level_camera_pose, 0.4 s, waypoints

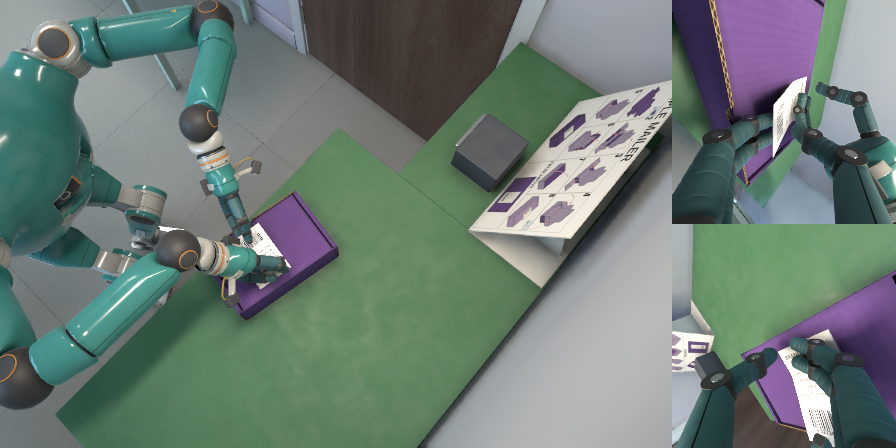R -160 1063 268, 58 81 5, -81 58 -6, 14, tips 0 -16 145, 12 14 147, -12 16 147. L -224 1053 342, 31 58 -75, 36 -80 -48, 17, tips 0 17 146, 12 -16 147, -12 -18 147. Base. Camera 1159, -4 95 32, 100 4 0
R460766317558581505419558494014t500500500i500500500m500500500 L444763336531558425536420452017t500500500i500500500m500500500 B500500500

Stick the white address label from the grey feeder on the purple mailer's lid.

R460767316558582505419558494019i500506502m500503501 L446762347527564428534424445020t500502500i500499499m500499499
